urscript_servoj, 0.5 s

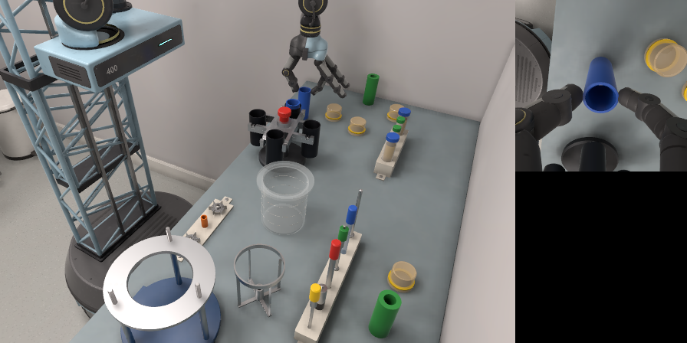R joints -52 41 -14 113 19 28 10, 512 399 114, 0 0 -100, 97 26 0, 37, tips 0 -32 176, 30 125 157, 0 28 179, -30 121 160. Torso joints 607. Base. Camera 977 -676 746, -39 65 -65, 86 51 0
servoj([-0.9149, 0.7138, -0.2404, 1.9696, 0.3371, 0.4968, 0.1726])
rq_move(193)
set_thumb([0.000, -0.032, 0.176])
set_index([0.030, 0.125, 0.157])
set_middle([0.000, 0.028, 0.179])
set_ring([-0.030, 0.121, 0.160])
set_torso([0.607])
set_base([0.000, 0.000, 0.0000])

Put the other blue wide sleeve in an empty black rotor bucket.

rq_move(222)
set_thumb([0.000, -0.021, 0.173])
set_index([0.030, 0.115, 0.165])
set_middle([0.000, 0.011, 0.174])
set_ring([-0.030, 0.114, 0.166])
set_base([0.000, 0.000, -0.0002])
